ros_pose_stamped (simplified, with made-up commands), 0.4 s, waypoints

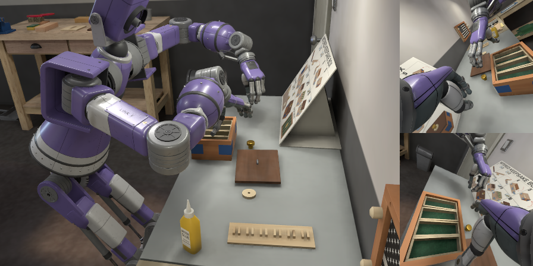R 419 47 959, -2 2 -100, 47 88 0, 96, tips 15 -34 108, 21 128 109, 4 128 110, -13 129 106. L 477 239 973, 8 -15 -99, -49 85 -17, 14, tips 15 -32 125, 24 -61 125, 7 -61 125, -10 -40 66. Base. Camera 587 -1032 1507, -21 86 -46, 98 21 -6
right_pose: {position: {x: 0.4189, y: 0.0475, z: 0.9587}, orientation: {x: -0.241, y: -0.970, z: -0.006, w: 0.013}}
right_gripper: {position: 0.0960}
right_thumb: {thumb_x: 0.0151, thumb_y: -0.0344, thumb_z: 0.1084}
right_index: {index_x: 0.0214, index_y: 0.1281, index_z: 0.1093}
right_middle: {middle_x: 0.0039, middle_y: 0.1284, middle_z: 0.1100}
right_ring: {ring_x: -0.0127, ring_y: 0.1289, ring_z: 0.1061}
left_pose: {position: {x: 0.4770, y: 0.2388, z: 0.9731}, orientation: {x: -0.257, y: 0.963, z: -0.083, w: 0.020}}
left_gripper: {position: 0.0140}
left_thumb: {thumb_x: 0.0148, thumb_y: -0.0325, thumb_z: 0.1246}
left_index: {index_x: 0.0243, index_y: -0.0615, index_z: 0.1251}
left_middle: {middle_x: 0.0069, middle_y: -0.0614, middle_z: 0.1250}
left_ring: {ring_x: -0.0098, ring_y: -0.0401, ring_z: 0.0661}
base: {forward: 0.0000, left: 0.0000, turn_left: 0.000}

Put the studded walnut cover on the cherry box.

right_pose: {position: {x: 0.4671, y: 0.0078, z: 0.9469}, orientation: {x: -0.472, y: -0.882, z: -0.003, w: 0.007}}
right_index: {index_x: 0.0215, index_y: 0.1281, index_z: 0.1093}
right_middle: {middle_x: 0.0040, middle_y: 0.1286, middle_z: 0.1105}
right_ring: {ring_x: -0.0127, ring_y: 0.1286, ring_z: 0.1062}
left_pose: {position: {x: 0.4767, y: 0.2388, z: 0.9728}, orientation: {x: -0.257, y: 0.963, z: -0.083, w: 0.020}}
left_middle: {middle_x: 0.0068, middle_y: -0.0615, middle_z: 0.1250}
left_ring: {ring_x: -0.0098, ring_y: -0.0401, ring_z: 0.0662}
